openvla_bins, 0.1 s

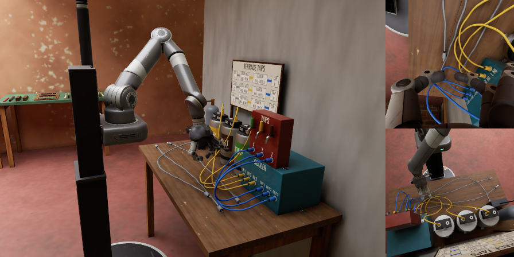R 57 146 1334, 16 96 23, 79 -26 56, 19, tips 0 -22 158, 30 124 158, 0 20 160, -30 125 157. Base. Camera 696, 2 -96 -28

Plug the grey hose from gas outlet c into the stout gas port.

128 148 131 128 129 128 31 128 128 128 128 128 128 128 128 128 128 128 128 128 128 128
